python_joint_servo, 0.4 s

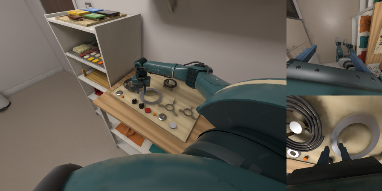R joints 63 42 -72 63 -106 80 61, 553 -342 40, 0 1 -100, -67 -74 -1, 33. L joints -4 133 35 104 139 -101 34, 328 295 493, 0 0 -100, 0 -100 0, 110. Torso joints 495. Base. Head -34 46. Camera 96 -46 564, 58 -39 -72, -56 -83 0
right.servo_j([1.100, 0.737, -1.264, 1.100, -1.857, 1.397, 1.064])
right.gripper.move(0.033)
left.servo_j([-0.065, 2.316, 0.614, 1.810, 2.433, -1.770, 0.600])
left.gripper.move(0.110)
torso.move(0.495)
base.move(0.000, 0.000, 0.000)
head.move(-0.599, 0.797)

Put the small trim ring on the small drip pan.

right.servo_j([1.080, 0.720, -1.270, 1.064, -1.864, 1.365, 1.050])
